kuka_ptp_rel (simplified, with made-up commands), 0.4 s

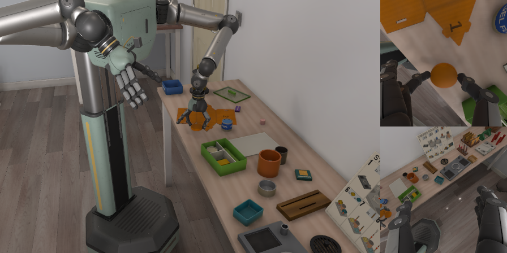R joints 52 108 -25 136 -60 11 -147, 462 -377 495, 65 20 -73, 24 -97 -5, 126, tips 0 -75 145, 23 74 147, 0 74 147, -23 74 147. L joints 79 38 -120 121 -62 -24 -2, 334 170 63, -2 0 -100, 99 14 -2, 53, tips 0 37 145, 23 -92 138, 0 -34 146, -23 -92 138. Torso joints 855. Base. Camera 1017 -1110 903, -42 75 -51, 87 50 1

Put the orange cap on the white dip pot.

R: PTP_REL {A1 -0.12, A2 -0.19, A3 -0.08, A4 -0.21, A5 -0.04, A6 -0.12, A7 -0.19}
L: PTP_REL {A1 8.02, A2 -9.06, A3 4.40, A4 -2.32, A5 -8.57, A6 11.31, A7 9.70}
L: GRIP(38.3)
